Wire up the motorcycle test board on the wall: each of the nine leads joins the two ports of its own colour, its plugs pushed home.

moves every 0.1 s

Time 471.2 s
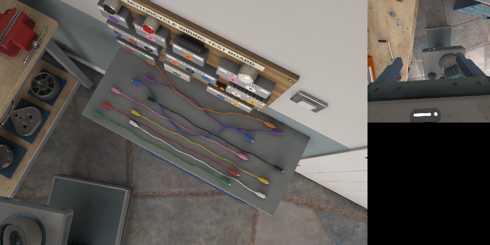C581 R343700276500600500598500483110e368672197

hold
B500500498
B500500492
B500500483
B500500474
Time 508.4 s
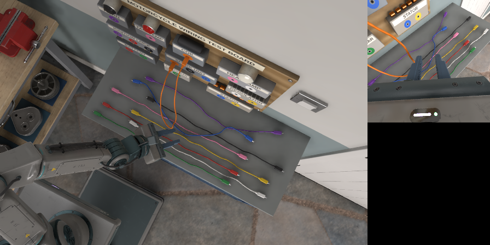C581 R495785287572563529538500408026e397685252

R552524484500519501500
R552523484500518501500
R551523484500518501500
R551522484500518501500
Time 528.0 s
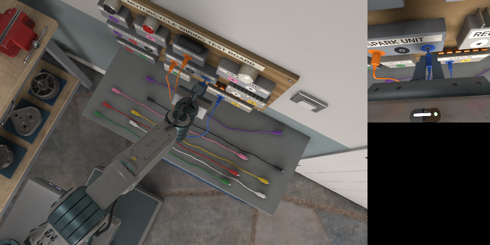C581 R516776327534567566589500454011e448687234

R504499508
R504499509501499499500
R505500512
R505501513
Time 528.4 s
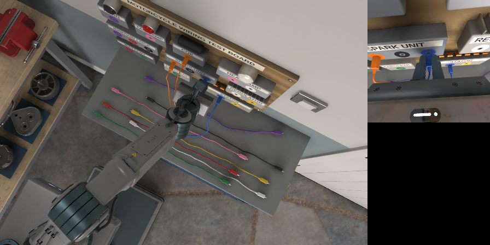C581 R517776329534567566589500454011e448688236

R506501516501500499500
R506501517502500499500
R506501517
R506501517
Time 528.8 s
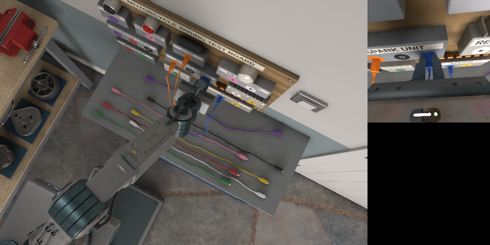C581 R518776330535566566589500454012e449689238

hold
hold
R502500506500500499500
R500500500499500500500
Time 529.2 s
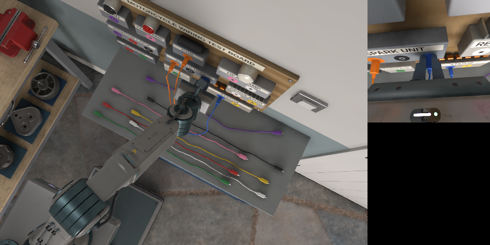C581 R518776331535566566589500454011e448689239

R500500498
hold
hold
R500500499500500501512
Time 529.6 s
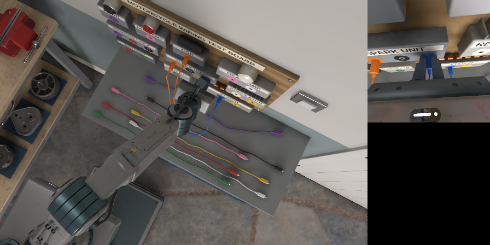C581 R518776331535567566589499454011e448688238

hold
R500500499500500500500
hold
R500499499
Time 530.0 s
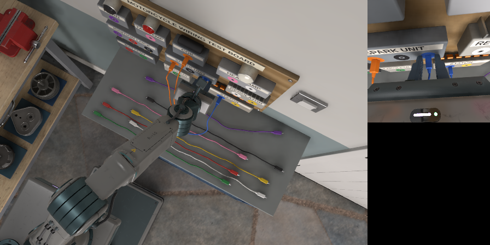C581 R518776330534567566589500454023e447688238

R497496495
R493494488
R487492475500499500500e493488474
R480492464501497500500e490484464
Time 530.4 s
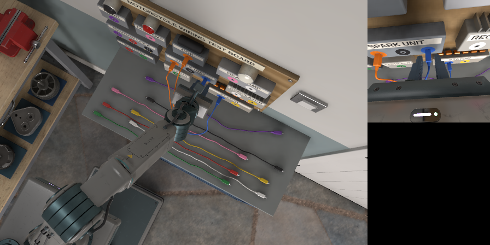C581 R515774325534567566589500454023e445685233

R476494455501493500500e486484462
R473497454501488500500
R473499453501486500500
R472499453501485500500
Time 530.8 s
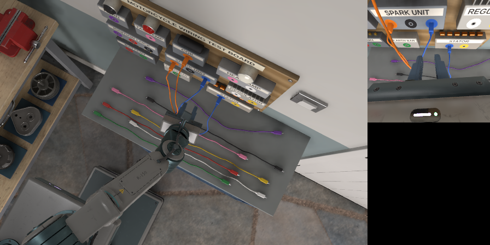C581 R505772306525566571594500467023e438679219

R470502454501485500500
R467506458501484500509
R462516471501484500500
R458526486501485501500
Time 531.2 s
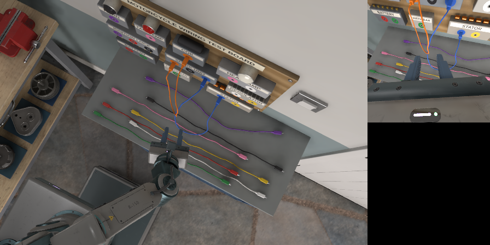C581 R492775289510565576599499488032e432676213

R459533504501485501500
R462536515500484500500
R464538522500484500500
R465538523501485500500
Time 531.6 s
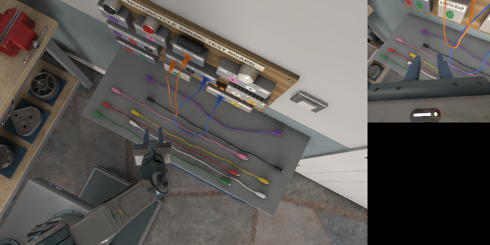C581 R475790293492564576599499511032e441680216

R465537523501485501500e540521517
R466537523501485501500e539524519
R467537525501485500500e537527523
R469536527500486500500
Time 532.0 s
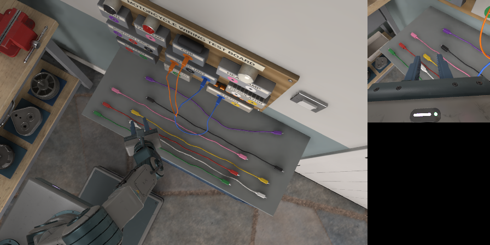C581 R461805303475563574595500532032e457690225

R476533533500486500500
R485530539501485500500
R497523544501486501500
R508516547500487501500
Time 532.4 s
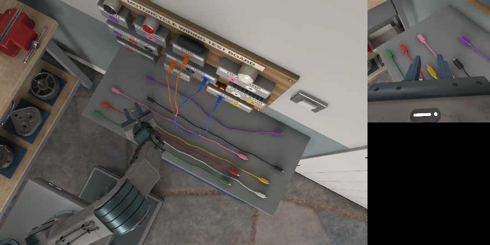C581 R454818319460562568586500551032e468704239

R517509548500490500500
R523506547500494500500
R524504545
R523503541
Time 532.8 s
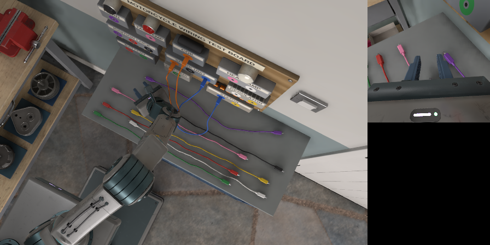C581 R462821339453562563580501560032e469715253

R517501531
R511500520
R505500509
hold
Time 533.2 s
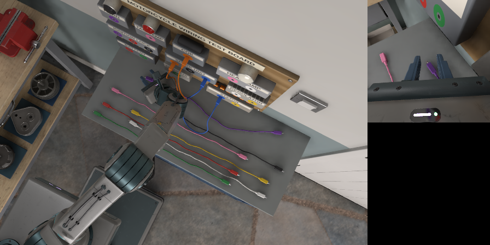C581 R467821349453562563581501559032e468720259

hold
hold
hold
R501505500
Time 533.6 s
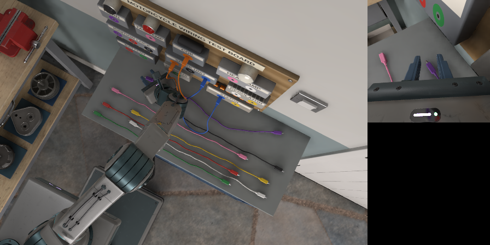C581 R467822349453562564581500559032e468720259

R501511500500499499500
R501517500
R501519501
R501517500e509514501
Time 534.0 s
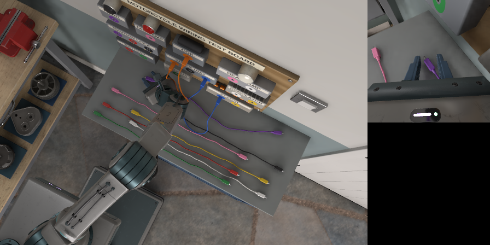C581 R468829349453562563580500560032e470724261

R500513500
hold
R499502500
hold
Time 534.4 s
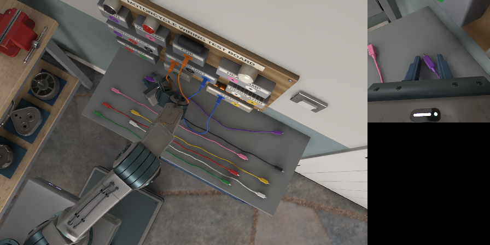C581 R468831349453562563580500560032e472727261

R500500500500500500468
hold
hold
hold
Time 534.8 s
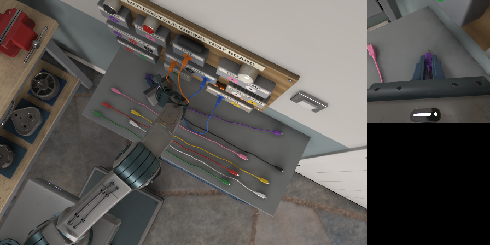C581 R468831349453562563580500560011e472727261

hold
hold
R499492499
R497483496
R489475486500502500500
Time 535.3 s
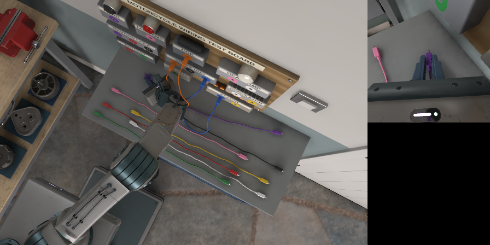C581 R467828348453562563580500560011e471724260

R479471477500505501500
R469466481501508501500
R461463491501511500500
R457463499500512500500
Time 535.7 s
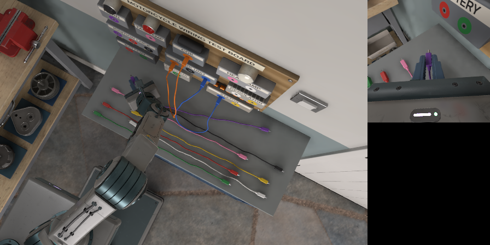C581 R456814341461561569587499550011e465708250

R457464503499512500500
R458464504500513500500
R458464504500513500500
R457463504500513500500
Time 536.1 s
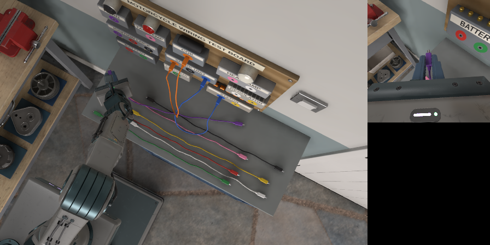C581 R435797342475562575595500532011e450693245

R458463505500513500500
R459463505500513500500
R460464505500513500500
R464467505500511500500
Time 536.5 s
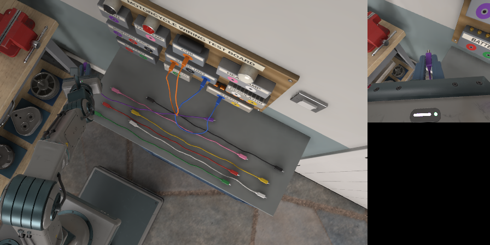C581 R417782344489562578599500514011e426681240

R468472504500510500500
R474475503500509500500
R479480502500507500500
R483485502500506500500
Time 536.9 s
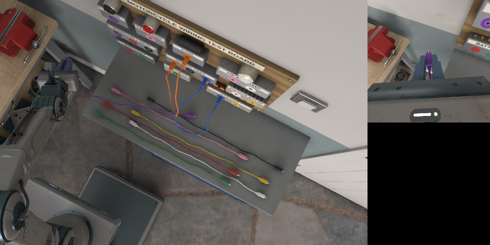C581 R407773344497562578600500504011e410677234

R486488502500505500500
R486488502500504500500
R486488501500504500500
R488487501500505500500
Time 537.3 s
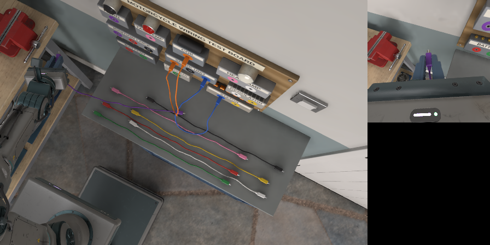C581 R401768345503562578600500497011e402676231

R491487502500505500500
R494487502500504500500
R496487502500504499500
R497487502501504500500
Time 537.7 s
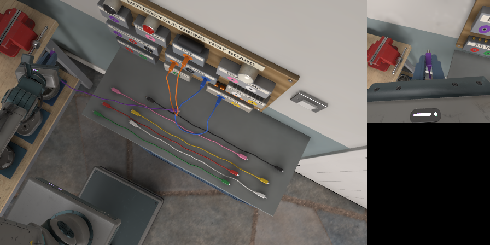C581 R398762346507562578600500491011e392676228

R495486502501503500500
R497486502500504500500
R499484502500504500500
R517482503501507500500
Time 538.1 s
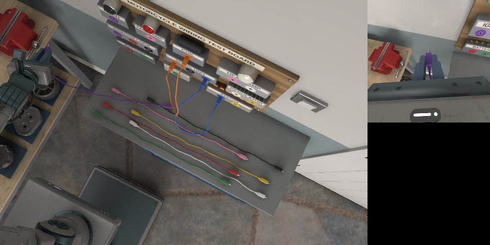C581 R397757347511562577599500486011e380678225

R543481504501511500500
R559483504500513500500
R560487504500514500500
R559489505500514499500
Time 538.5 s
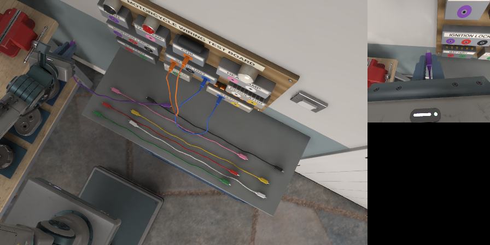C581 R420750349526562574595500467011e375680228

R558489508500513499500
R555491515500511500500
R548493522500508500500
R533496523
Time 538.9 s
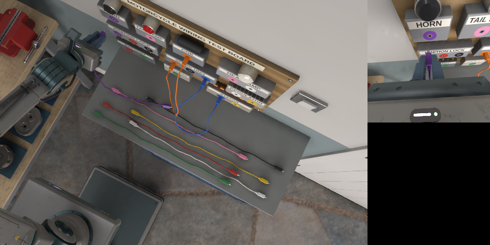C581 R442747356536562569589500454011e376685242

R518498518
R507498509501500500500
R502499503
hold
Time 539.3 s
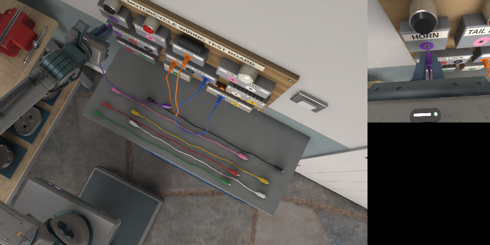C581 R445747360536562570589500454011e378687247

hold
hold
R501502504
R502503508499500500500
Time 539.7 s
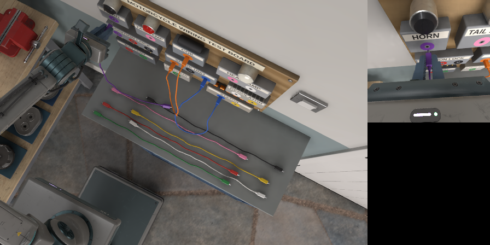C581 R445747361536562570589500454011e378687248

R503503510
R504500509e498507510
R505500507501500500500e500506509
R506499508e502504508
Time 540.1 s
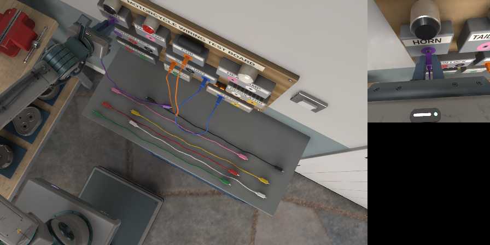C581 R446747364536562570589500454011e378690252

R507500510502501499500e504503508
R509501512
R510501514
R511501515502501499500
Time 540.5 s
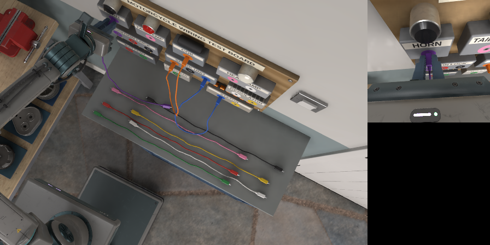C581 R447747365536563569589500454012e379691254

R511501516503501498500
hold
hold
hold
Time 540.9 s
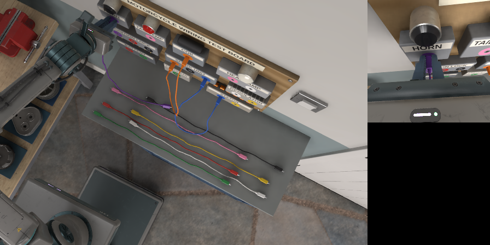C581 R448747367536562570589500454011e379691255

R504501505500500500500
R500500500499500500500
R499500499
R500500499500500500500
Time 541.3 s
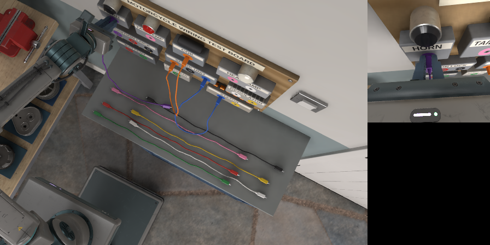C581 R448747367536562569589500454011e379690254

R500500499
hold
R499500499500500500512
hold
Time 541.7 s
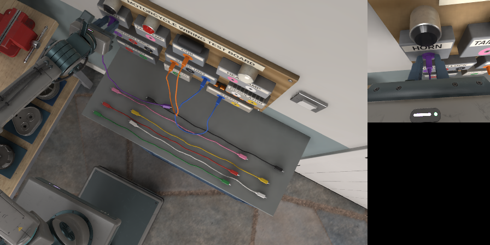C581 R448747366536562569589500454023e379690254

hold
hold
hold
R497497494
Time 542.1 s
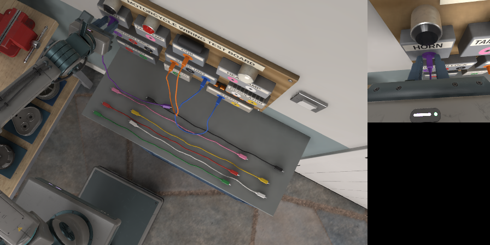C581 R447747366536562569589500454023e379690254

R493493487
R486491473500502500500
R481492461500504501500
R476495454499508501500e457502466
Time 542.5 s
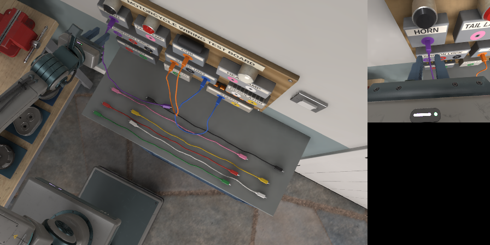C581 R441744354538563568587500451023e374687244

R475497451499513500500
R472498451499516500500
R473499449500517500500
R478503447500518501500
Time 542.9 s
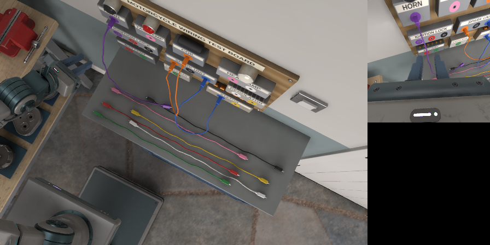C581 R430744332552563557574500433023e348696231

R485511448500518501500
R498525455499518501500
R512538464499518501500
R524545474499518501500
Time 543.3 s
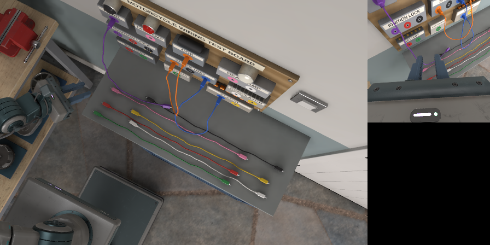C581 R430753316562564544558500418023e332712227

R529547482499517500500
R531547486499517500500e497529540
R531547488500517501500e501530542
R531546488500516501500e505530542
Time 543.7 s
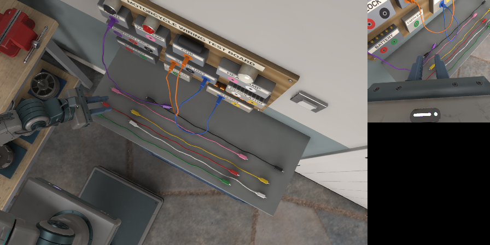C581 R444776309572565525533500405023e330724243

R531546487500516501500
R531545487500517501500
R530546487500517501500
R530546488500516501500
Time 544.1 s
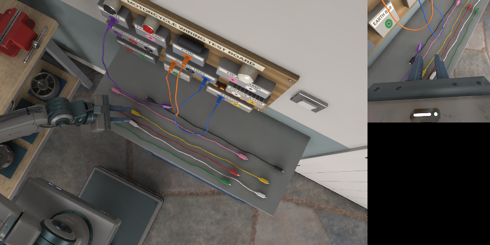C581 R457795304575566506509500400023e334737260

R531545489500516501500
R532544494500516501500e527541540
R534542501500515501500e529543538
R535536514500511501500e536539536
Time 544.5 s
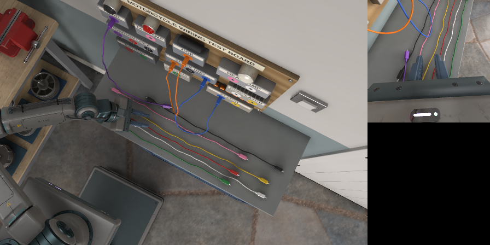C581 R471814303574567489486500401023e345754277

R535529526500507501500
R531520535
R526512539
R518505532
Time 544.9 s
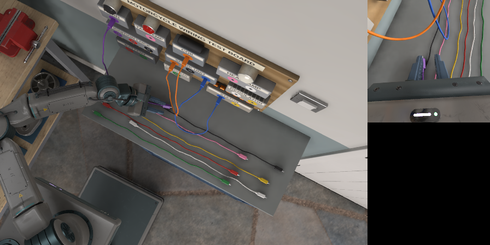C581 R483821317573567486481499402023e360765289

R511502521
R505500510
hold
R500499501
hold
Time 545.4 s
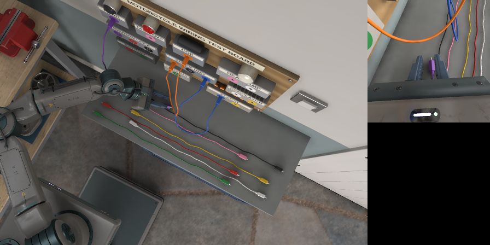C581 R486822321573567486482499402023e364767291

hold
hold
R500502499503500499500
R500504498507500498500e494501498
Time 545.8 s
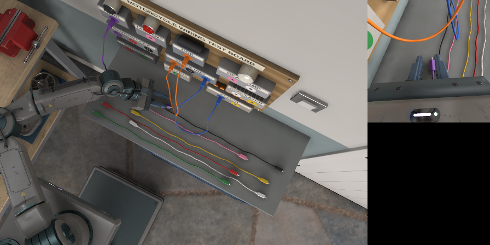C581 R485822321573567488482503402023e364767291

R500505497511500498500e492497496
R500506496515500497500e492493496
R500507496516500497500
R500506497516500497500
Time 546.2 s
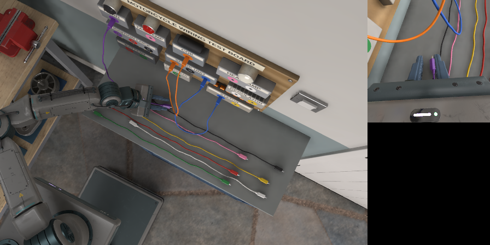C581 R485825320576565502482524404023e361764289

R500507497514501497500
R500505497512501497500
R499505498510500498500e502484499
R500506498509500498500e503490500
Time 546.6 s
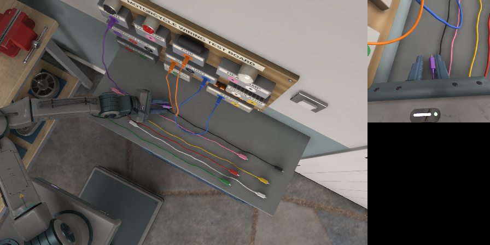C581 R485827319578561513483540410023e361756289

R501509498e501503501
R501511499e498514501
R500509500
hold
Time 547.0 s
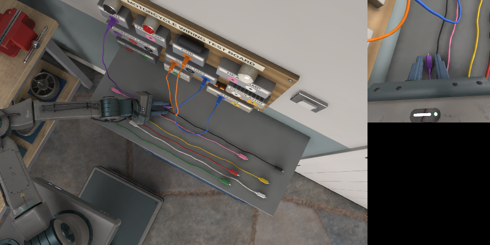C581 R485831319578560514483543411023e361760289

hold
R500500500500500500477
R500500500
hold
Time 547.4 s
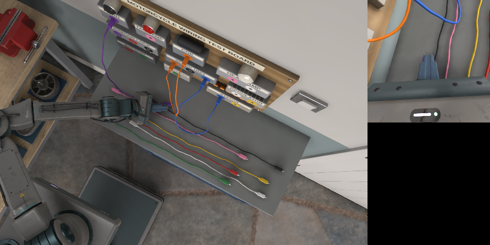C581 R485831319579560514483543411000e361760289

hold
hold
hold
hold
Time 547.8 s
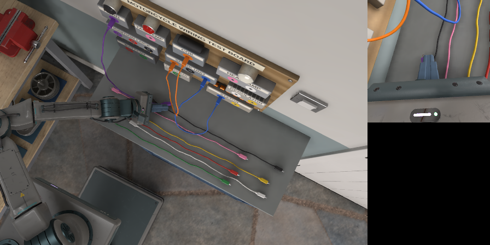C581 R485831319578560514483543411000e361760289

R500500500500500500523
hold
hold
hold
